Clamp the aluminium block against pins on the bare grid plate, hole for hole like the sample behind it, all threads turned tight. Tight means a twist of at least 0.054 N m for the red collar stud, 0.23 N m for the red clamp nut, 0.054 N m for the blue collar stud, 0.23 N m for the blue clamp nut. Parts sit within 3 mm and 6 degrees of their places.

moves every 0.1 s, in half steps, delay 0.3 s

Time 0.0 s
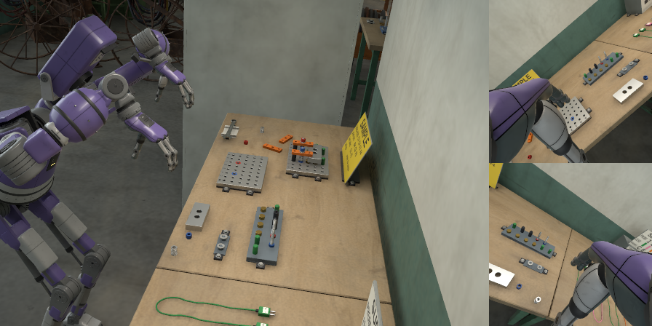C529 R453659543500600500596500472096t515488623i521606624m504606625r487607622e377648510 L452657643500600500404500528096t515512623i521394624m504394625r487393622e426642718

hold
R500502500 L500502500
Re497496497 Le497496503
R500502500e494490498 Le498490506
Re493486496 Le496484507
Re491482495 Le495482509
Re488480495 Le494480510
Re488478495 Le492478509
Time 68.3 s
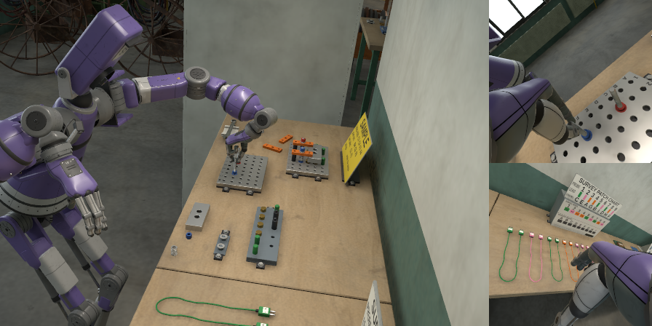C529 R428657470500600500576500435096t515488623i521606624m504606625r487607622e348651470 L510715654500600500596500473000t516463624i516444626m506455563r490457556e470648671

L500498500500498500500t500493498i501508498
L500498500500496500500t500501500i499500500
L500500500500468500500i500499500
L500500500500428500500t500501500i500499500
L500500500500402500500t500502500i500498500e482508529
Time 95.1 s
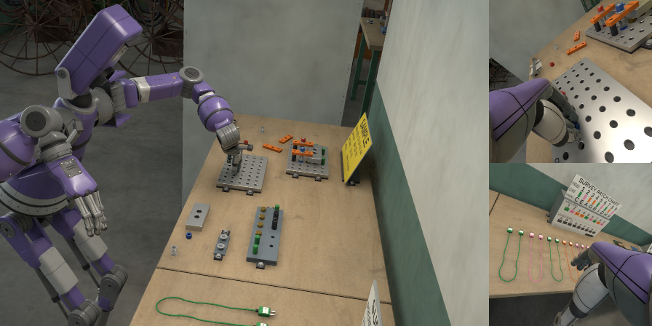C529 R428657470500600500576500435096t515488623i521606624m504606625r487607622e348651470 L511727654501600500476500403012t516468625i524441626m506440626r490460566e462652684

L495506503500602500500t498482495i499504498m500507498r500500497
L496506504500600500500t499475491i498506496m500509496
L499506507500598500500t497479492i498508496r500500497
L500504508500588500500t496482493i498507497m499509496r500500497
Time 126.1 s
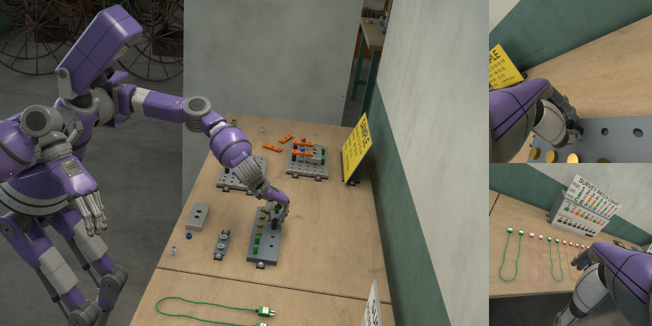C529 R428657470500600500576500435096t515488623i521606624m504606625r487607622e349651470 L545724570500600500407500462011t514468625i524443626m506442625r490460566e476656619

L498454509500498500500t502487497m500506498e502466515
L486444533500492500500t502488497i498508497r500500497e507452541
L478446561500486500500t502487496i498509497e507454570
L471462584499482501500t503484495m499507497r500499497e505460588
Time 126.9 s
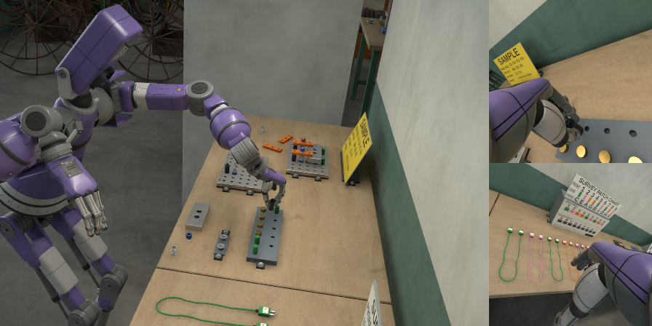C529 R428657470500600500576500435096t515488623i521606624m504606625r487607622e348651470 L540711585501600499412500452009t514467624i524443626m506442625r490459558e478644638

L465488597500478503500e479488583
L463488598501478501500e476490581
L465488597501480501500e472494577
L466488596501480501500e466496574
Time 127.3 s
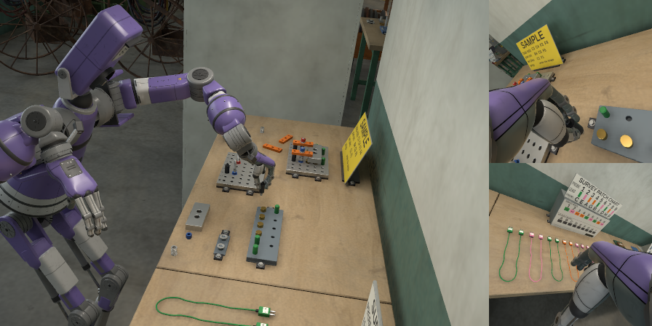C529 R428657470500600500576500435096t515488623i521606624m504606625r487607622e349651470 L533709603501600500419500441009t515466624i525443626m506442625r490458556e476641652

L465488597500478500500e461496577
L464490594500480500500e459504573
L465486597501480501500e453502571
L465488597501480501500
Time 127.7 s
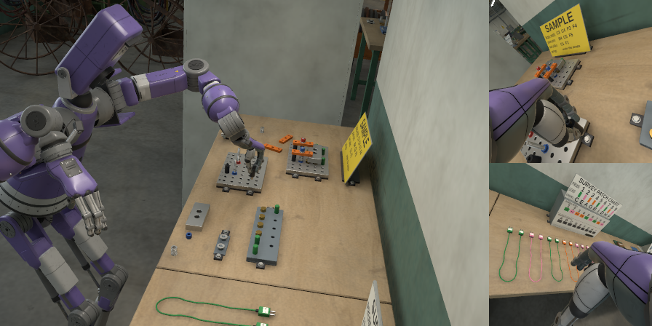C529 R428657470500600500576500435096t515488623i521606624m504606625r487607622e348651470 L525706625500600500430500429009t515466624i525443626m506442625r490458556e469639670

L463488596501478501500
L464486594500478500500
L466490596500480500500
L466504593501478501500
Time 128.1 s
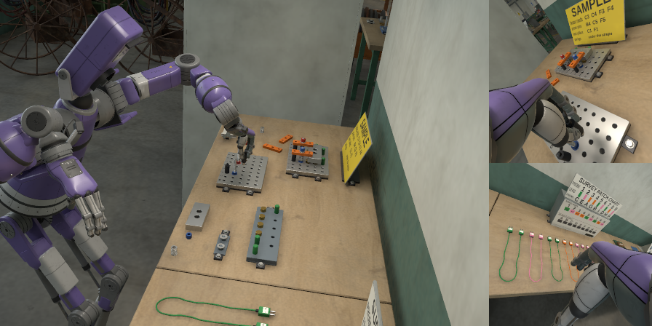C529 R428657470500600500576500435096t515488623i521606624m504606625r487607622e349651469 L516703649501600500443500418009t515466624i525443626m506442625r490458556e456641690

L468520587501476501500e451524540
L477544565e463520526
L487564539500496500500
L493570517
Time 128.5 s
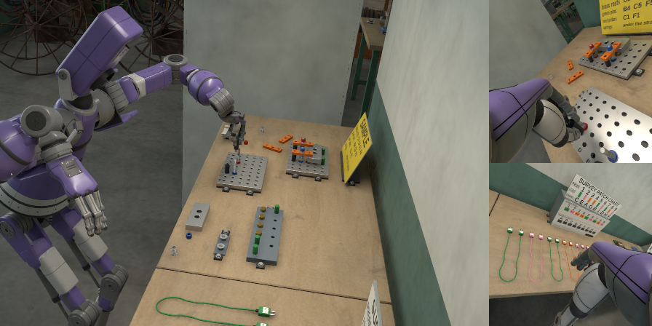C529 R428657470500600500576500435096t515488623i521606624m504606625r487607622e349651470 L509703669500600500458500409009t515466624i525444626m506442625r490458556e444647701

L498556506
L500532500
hold
hold
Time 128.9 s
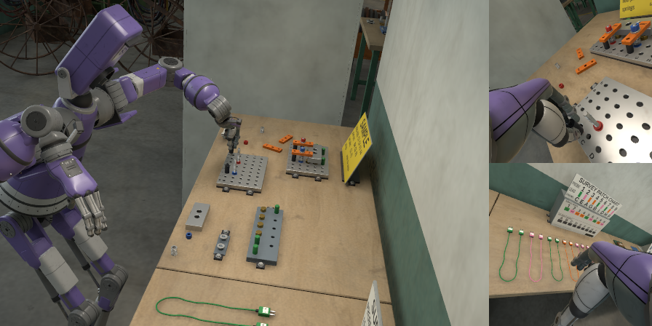C529 R428657470500600500576500435096t515488623i521606624m504606625r487607622e348651470 L506714677500600500461500408009t515466624i525444626m506442625r490458556e441650703

hold
hold
L501506501
L503512503
L503514500
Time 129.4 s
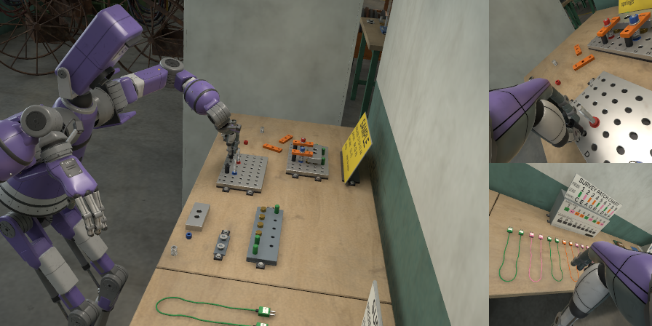C529 R428657470500600500576500435096t515488623i521606624m504606625r487607622e348651470 L506718677500600500461500408009t515466624i525444626m506442625r490458556e442651703

L501512499
L500514500
L500516500
L500510500
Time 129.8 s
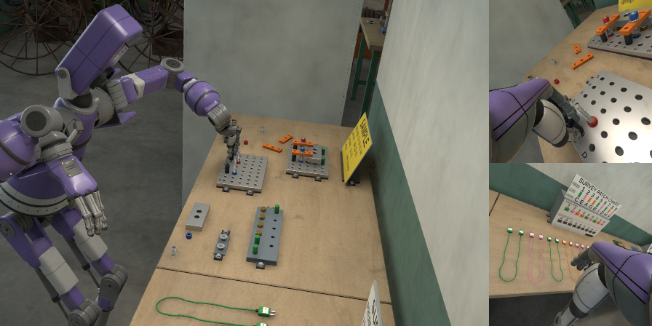C529 R428657470500600500576500435096t515488623i521606624m504606625r487607622e348651470 L506721677500600500461500408009t515466624i525444626m506442625r490458556e442651702

hold
hold
Lt502491497i498505498m500504498
Lt500499500i500501500m500501500
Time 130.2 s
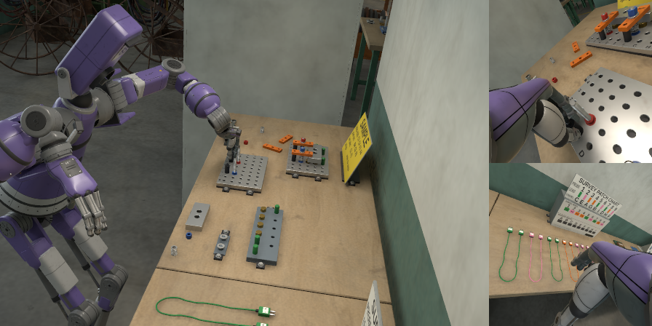C529 R428657470500600500576500435096t515488623i521606624m504606625r487607622e348651470 L506723677500600500461500408009t515466624i525444626m506442625r490458556e443652702

Lt500501500i500499500m500499500
Lt500501500i500498500m500498500
Lt500501500i500498500m500497500
Lt500502500i500497500m500497500
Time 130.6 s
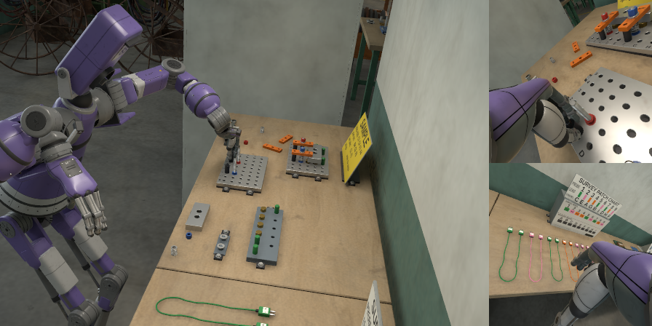C529 R428657470500600500576500435096t515488623i521606624m504606625r487607622e348651470 L506723677500600500461500408011t515468625i525443626m506442625r490458556e443652702

Lt500508499i500490499m500491500r500501504
Lt501509499i499490499r500501505
Lt500505500r500501505
Lt500501500r500501506
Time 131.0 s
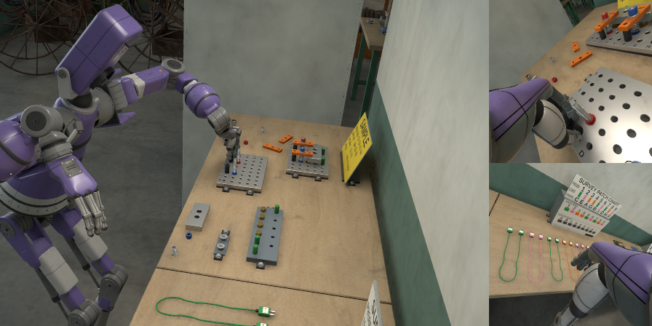C529 R428657470500600500576500435096t515488623i521606624m504606625r487607622e348651470 L506723677500600500461500408017t515471625i525440626m506438625r490458556e443652702

Lt500498500
Lr500500504
L500486500t500499500
L500462500
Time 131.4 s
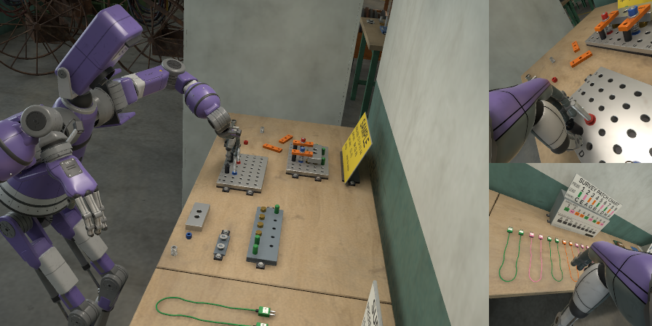C529 R428657470500600500576500435096t515488623i521606624m504606625r487607622e348651470 L506723677500600500461500408031t515477624i524431625m506431625r490460563e443652702

L501436493
L505418483
L513430461501504501500
L526468429501508501500
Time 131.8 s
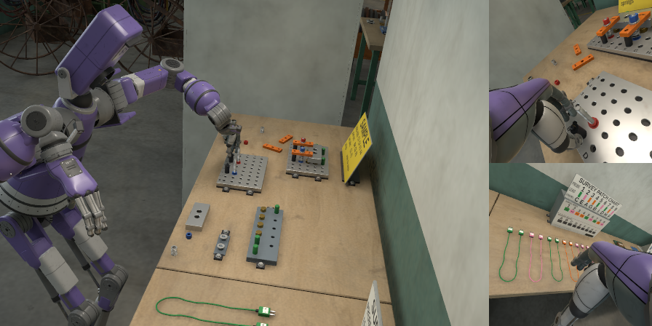C529 R428657470500600500576500435096t515488623i521606624m504606625r487607622e348651470 L506718677500600500461500408030t515476624i524431625m506431625r490460566e442651703

L534496407500508500500
L534510402500508500500
L534514402500510500500
L534514402500510500500e562486427
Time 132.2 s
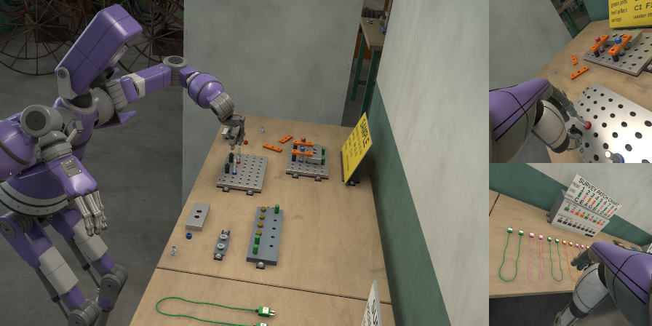C529 R428657470500600500576500435096t515488623i521606624m504606625r487607622e348651470 L510706665500600500458500409030t515476624i524431625m506431625r490460566e447647699

L533512403499508501500e556486422
L533510403500508500500e550494419
L534512402499510499500e544500421
L534514402499510499500e539504417
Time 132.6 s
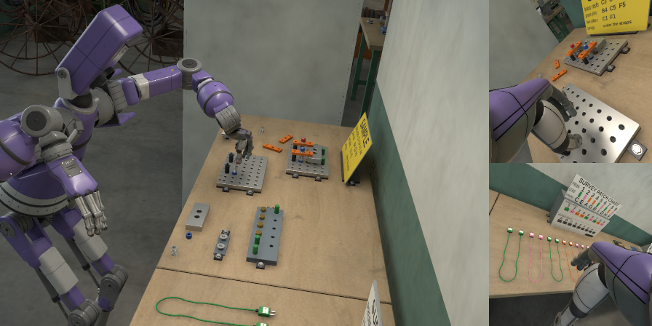C529 R428657470500600500576500435096t515488623i521606624m504606625r487607622e349651470 L519709641499600501451500413030t515476624i524431625m506431625r490460566e465643679

L534512404500510500500e533506414
L532512400500510500500
L533514403499508499500
L534514402499510499500
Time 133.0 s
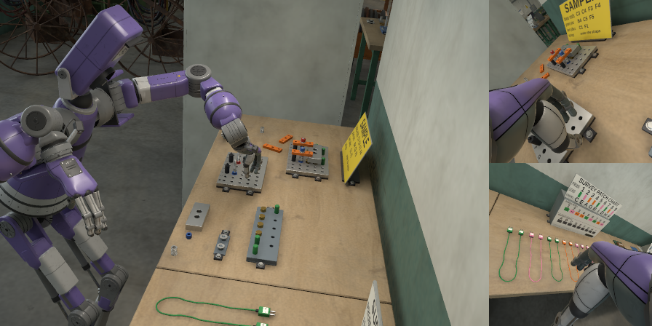C529 R428657470500600500576500435096t515488623i521606624m504606625r487607622e349651470 L525712622500600500446500416030t515476624i524431625m506431625r490460566e472644665

L528520420499508499500
L516532452
L506530481501502499500
hold
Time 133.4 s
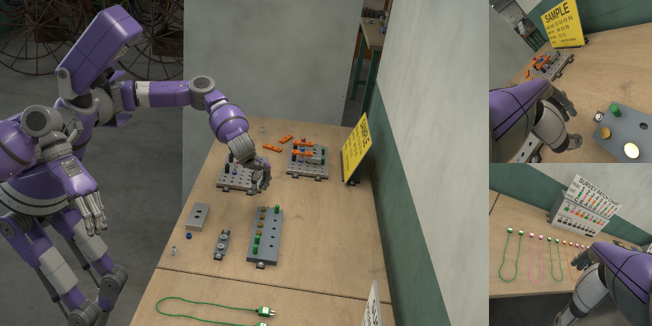C529 R428657470500600500576500435096t515488623i521606624m504606625r487607622e349651470 L532715600499600500440500420030t515476624i524431625m506431625r490460566e478647644

hold
L501500501499500499500
hold
hold
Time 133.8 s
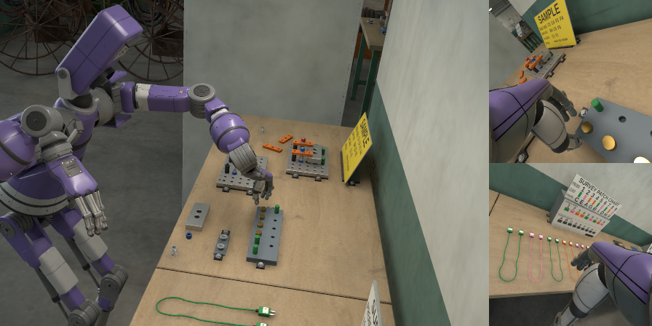C529 R428657470500600500576500435096t515488623i521606624m504606625r487607622e349651470 L534720596500600501439500421030t515476624i524431625m506431625r490460566e478651636

L508510497
L515522492e499510480
L514528491e499510477
L509528492
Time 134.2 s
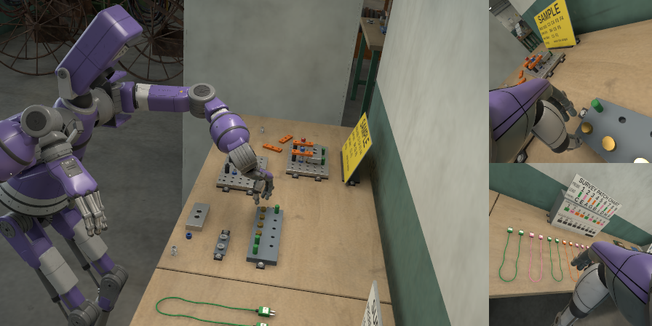C529 R428657470500600500576500435096t515488623i521606624m504606625r487607622e349651470 L535721596500600500439500421030t515476624i524431625m506431625r490460566e478652636

L504526498
L500518500
L500508500
hold
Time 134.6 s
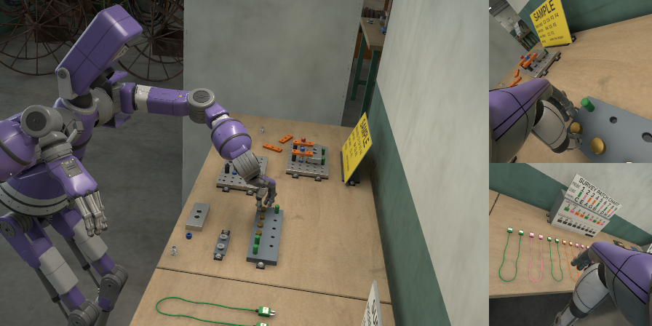C529 R428657470500600500576500435096t515488623i521606624m504606625r487607622e349651470 L537726594500600500439500421030t515476624i524431625m506431625r490460566e478654632

hold
Lt500498500i500502500m500502500
Lt500496500i500504500m500504500
Lt500496500m500504500
Lt500496500i500504500m500504500
Lt500496500i500504500m500504500
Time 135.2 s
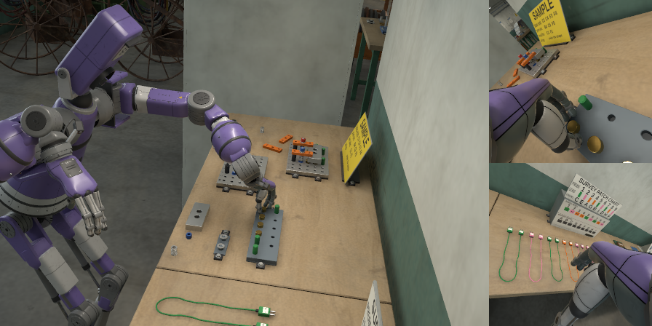C529 R428657470500600500576500435096t515488623i521606624m504606625r487607622e349651470 L537728594500600500439500421029t515475624i524431625m506431625r490460566e478656632

Lt500496500i500504500m500504500
Li500504500m500504500
Lt500501500i500504500m500505500
Li500504500m500499500
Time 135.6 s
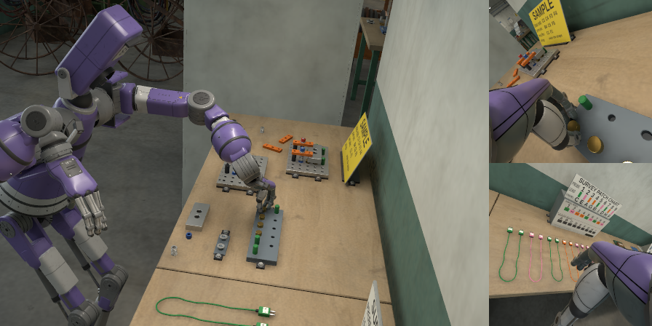C529 R428657470500600500576500435096t515488623i521606624m504606625r487607622e349651470 L537728594500600500439500421019t515470624i524436625m506437625r490460566e478656632

Li500505500
Lt500498500i499500500m500501500
Lt500492498i499502499m500505499r500500499
Lt501489497i499503498m500507498r500500497
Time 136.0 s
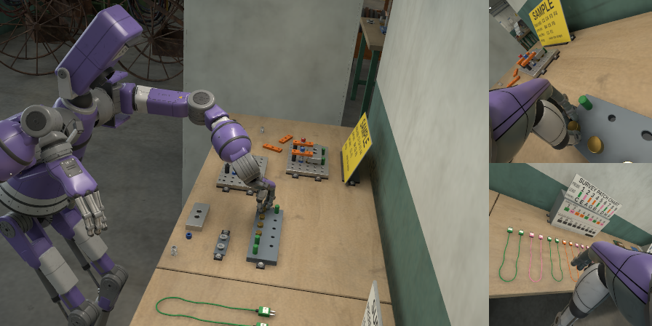C529 R428657470500600500576500435096t515488623i521606624m504606625r487607622e349651470 L537728594500600500439500421016t515471625i524441625m506440626r490460566e478656632

Lt501491498m500505498
L500496500t500490498i499504499m500505498r500500497
L500476503t500489497i499505499m500506498r500500497
L498456509500502500500r500500497
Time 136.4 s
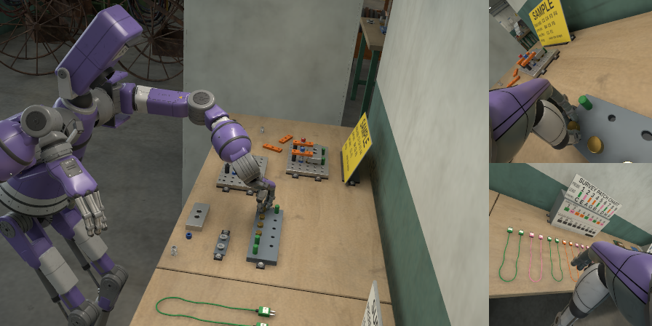C529 R428657470500600500576500435096t515488623i521606624m504606625r487607622e349651470 L537728594500600500439500421013t515469624i524441625m506440625r490459565e478656632

L487458542500506500500i499505498m500506497r500500497
L475474579500510500500m499507497r500499497
L468486600500512500500t500488497i499506498e484474617
L466494601499514501500t500486496m500508497r500499498e475476612
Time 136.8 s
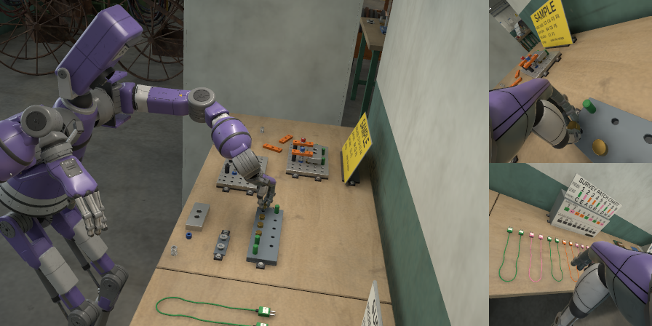C529 R428657470500600500576500435096t515488623i521606624m504606625r487607622e349651470 L537723595500600500439500421012t516468624i524442625m506440626r490459561e478653634

L466496598500514503500t501485495i499507498m500508496r500499498
L468496600501512501500t501485495m500509496
L468496600500512500500r500499499
L468498602500512500500
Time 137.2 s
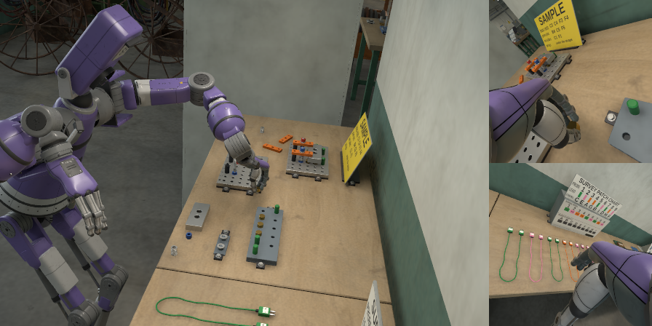C529 R428657470500600500576500435096t515488623i521606624m504606625r487607622e348651470 L530719615501600500432500427012t515468624i524442625m506440626r490458558e475647658

L468496600500512500500e435500592
L469500595501512501500
L477514568500510503500
L487530536
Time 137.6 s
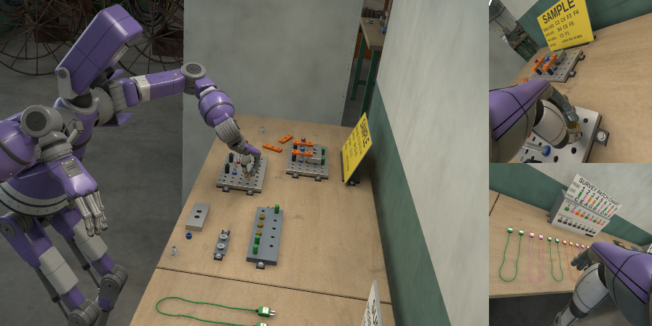C529 R428657470500600500576500435096t515488623i521606624m504606625r487607622e348651470 L523718637501600500425500434011t516468624i524442625m506440625r490457556e464647681

L497522513
L500508503
hold
hold
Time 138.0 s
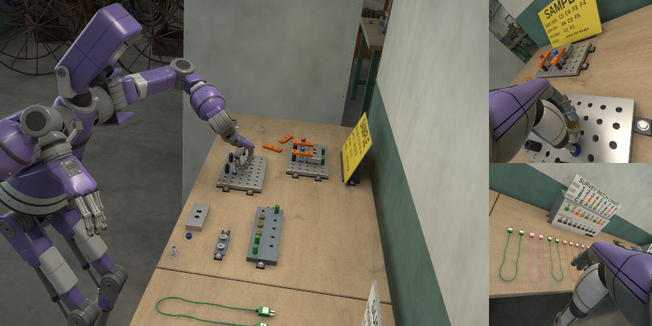C529 R428657470500600500576500435096t515488623i521606624m504606625r487607622e348650470 L518722653499600500420499440011t516468624i524442625m506440625r490457556e453649694

L501506499501500499500
L503512500
L503514500
L500514500
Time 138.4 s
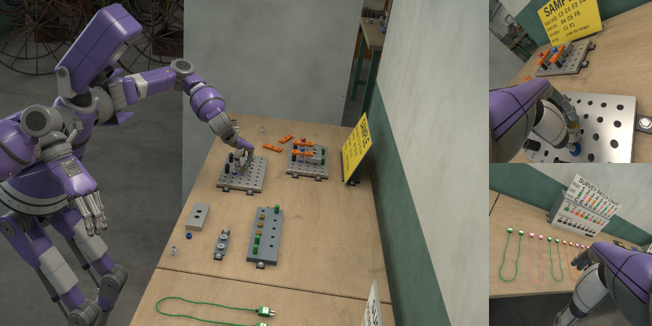C529 R428657470500600500576500435096t515488623i521606624m504606625r487607622e348650470 L518722653500600500421500439011t516468624i524442625m506440625r490457556e453649694

L499514499
L500518500
L501512501
L500504500
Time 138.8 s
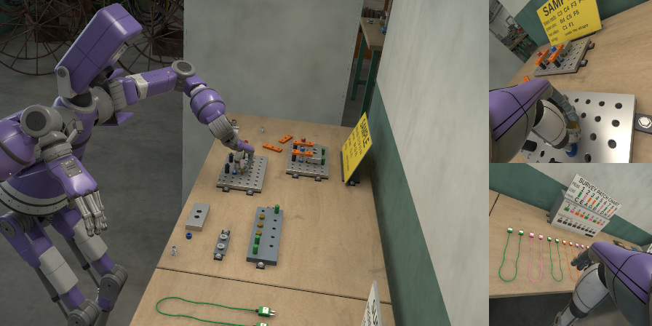C529 R427657470500600500576500435096t515488623i521606624m504606625r487607622e348650470 L518725653500600501420500439012t516468624i524443625m506441625r490457556e454650693

L500500500499500499500
hold
hold
Lt500488496i499504498m500506497
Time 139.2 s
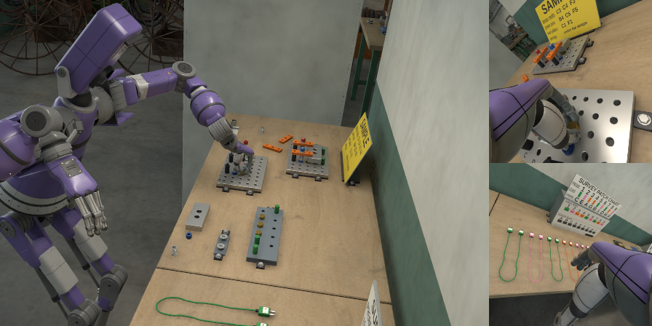C529 R428657470500600500576500435096t515488623i521606624m504606625r487607622e348650470 L518727653500600500420500439012t516468624i524443625m506441625r490457556e454651693

Lt500496499i500501499m500502499
Lt500501500i500499500m500499500
Lt500501500i500499500m500499500
Lt500502500i500498500m500498500
